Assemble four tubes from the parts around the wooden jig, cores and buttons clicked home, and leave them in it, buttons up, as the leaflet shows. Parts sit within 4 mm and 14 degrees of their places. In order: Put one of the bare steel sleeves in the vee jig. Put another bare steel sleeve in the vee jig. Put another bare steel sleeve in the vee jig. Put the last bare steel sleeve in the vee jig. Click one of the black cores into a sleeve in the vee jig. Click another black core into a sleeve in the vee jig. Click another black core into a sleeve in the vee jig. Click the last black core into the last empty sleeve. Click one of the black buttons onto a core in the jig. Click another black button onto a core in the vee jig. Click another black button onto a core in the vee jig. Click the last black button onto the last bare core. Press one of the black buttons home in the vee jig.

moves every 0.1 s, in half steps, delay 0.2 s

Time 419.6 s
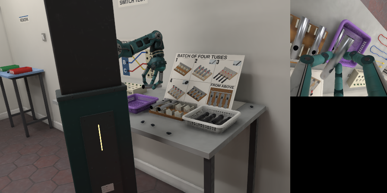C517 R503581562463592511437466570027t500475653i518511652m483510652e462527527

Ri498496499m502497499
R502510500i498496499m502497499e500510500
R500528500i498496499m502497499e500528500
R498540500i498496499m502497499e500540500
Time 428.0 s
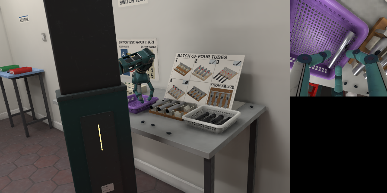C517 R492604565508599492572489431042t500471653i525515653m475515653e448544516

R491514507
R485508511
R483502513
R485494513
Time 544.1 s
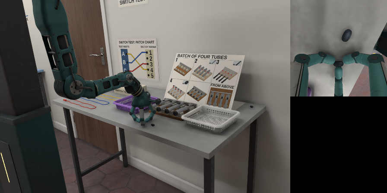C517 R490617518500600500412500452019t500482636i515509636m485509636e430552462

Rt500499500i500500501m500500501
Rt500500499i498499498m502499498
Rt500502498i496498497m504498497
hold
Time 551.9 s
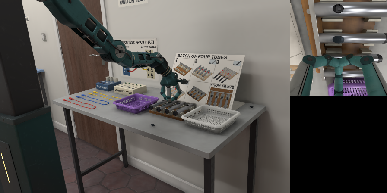C517 R528604552501600501404501472000t500494635i506503636m494503636e467528501

R498486496t500491501i507504500m494504500
R500476498t500490501i508505501m492505501
R495464492500508500500
R490458481500520500500
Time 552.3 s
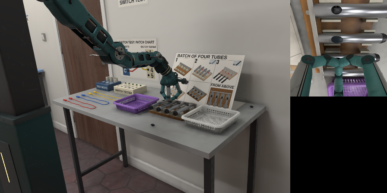C517 R527602552500600500404500472004t500489635i508505635m491505635e466530500

R477476462500544500500t500494500i506504500m494504500
R463500441500570502500t500491500i508505500m492505500
R456512427500584502500
R453514422498590500500
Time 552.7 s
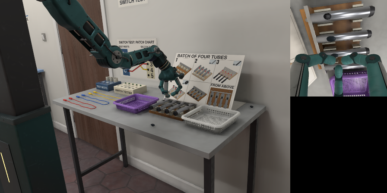C517 R525596547501600501401501488018t500482636i515508636m485509637e462534497

R453516418498592500500t500500501m499501500
R453518418498594500500
R455518417498594502500t500501500
R455524419498592502500
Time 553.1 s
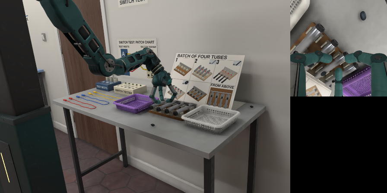C517 R514599529501600501418500557033t500475637i521512637m479512637e454541489

R458548423498586502500
R462568431498576502500
R470566446498558502500
R479548464498540502500
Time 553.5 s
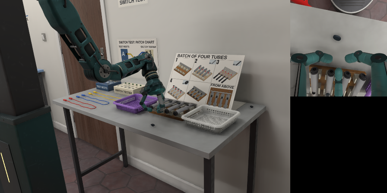C517 R505607513501600501470500595032t500476636i521512637m479512637e452544482

R489526483498522500500
R498508494
hold
hold
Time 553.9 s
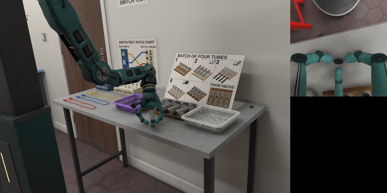C517 R501616506501600500495500600032t500476636i521512637m479512637e451545481

R500498502
R500490502e502488502
R500474500e500472500
R500460500e500460500
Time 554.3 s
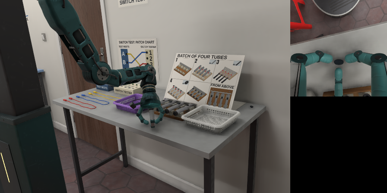C517 R501615506501600499495501600032t500476636i521512637m479512637e451545481

R500456500e500458500
R500464500e500462500
R500480500e500476500
hold
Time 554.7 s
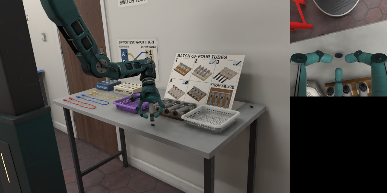C517 R501606506501600500495501600032t500476636i521512637m479512637e451536481

hold
R500520500
R500538502502502502500
R500544502
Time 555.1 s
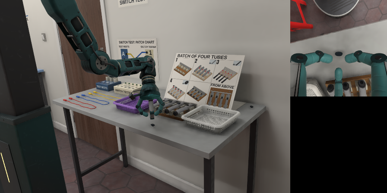C517 R501606506501600499495501600032t500476636i521512637m479512637e452535481

R502540502
R502534500
R500526500
hold
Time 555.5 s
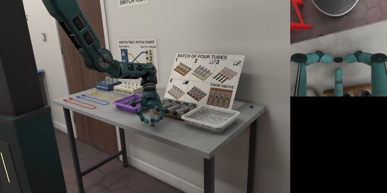C517 R501616506500600500496500600032t500476636i521512637m479512637e455533484

R498502500
Rt500502500i498499500m502499500
Rt500505500i496497500m504497500
hold
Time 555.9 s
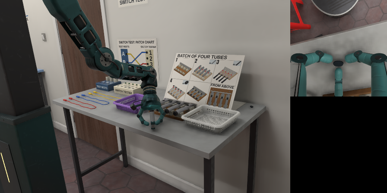C517 R501617506500600500496500600031t500476636i521512636m479512637e455532484

Rt500504500i496497500m504497500
Rt500503500i496497500m504497500
Rt500503500i496497500m504497500
Rt500503500i496497500m504497500
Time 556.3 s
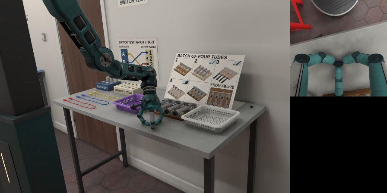C517 R501617506500600500495500600020t500482636i516509637m484509636e455532484

Rt500504500i496497500m504497500
Rt500500499i499499499m501499499
R500502500t500501498i497498497m503498497
Rt500502498i496498496m504497496
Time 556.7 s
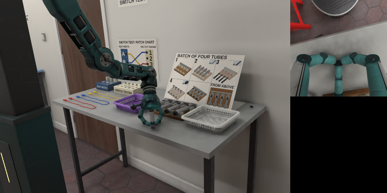C517 R501617506500600500495500600014t500484637i513507637m487508637e455532484

hold
Ri497498498
R500492500
R502484500
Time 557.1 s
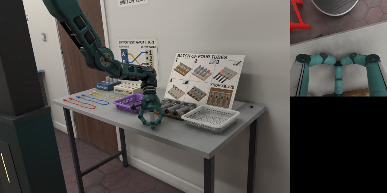C517 R501617506500600500495500600013t500484636i512507635m487507636e455532484

R500472500
R500462500
R500456500
R500460500
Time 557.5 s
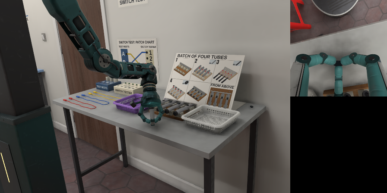C517 R501612507500600500496500600013t500484636i512507635m487507636e453534482

R500476500
R500492500
hold
R500500500
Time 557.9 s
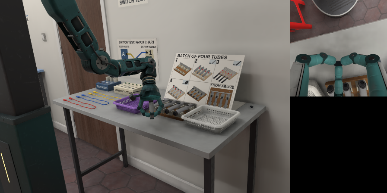C517 R501606506500600500496500600013t500484636i512507635m487507636e452534481

R500498502500498500500
R505482518500484500500
R511464537500466500500
R519442561500444500500
R524426578500428500500
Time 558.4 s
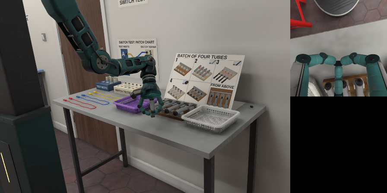C517 R502603510500600500483500599013t500484636i512507635m487507636e452534483

R527418586500420500500
R527416588500418500500
R525414586500418500500
R525414586500418500500
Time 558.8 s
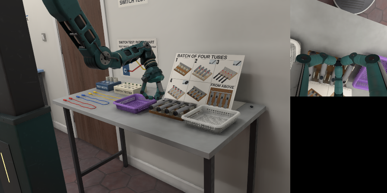C517 R507588525499600500439500579013t500484636i512507635m487507636e453531488

R527416586500418500500
R527416588502418500500i498498499m503497498
R525418584502420500500
R524422578502424500500
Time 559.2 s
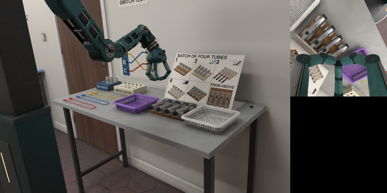C517 R514567547499600499403499523013t500484636i512507636m487507636e458524500

R519438561500440500500
R513458541500460498500
R506480522502480500500
R502492506502492500500
